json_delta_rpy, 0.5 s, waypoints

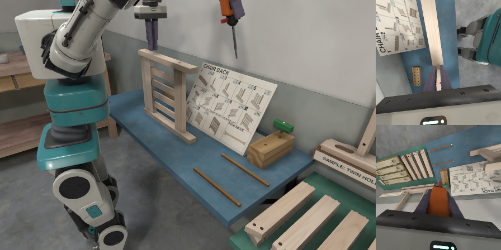R 463 -337 520, 41 -13 -90, 13 99 -8, 42. L 368 147 353, 0 0 -100, -96 -26 0, 12. Base. Camera 100 -909 563, 33 81 -49, 93 -38 1

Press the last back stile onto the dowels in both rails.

{"right": {"position": {"x": -0.7, "y": -0.1, "z": 0.7}, "grip": 0.25}, "left": {"position": {"x": -18.1, "y": 63.5, "z": -9.2}, "rotation": {"roll": 0.3, "pitch": 0.3, "yaw": 0.0}, "grip": 0.00}}
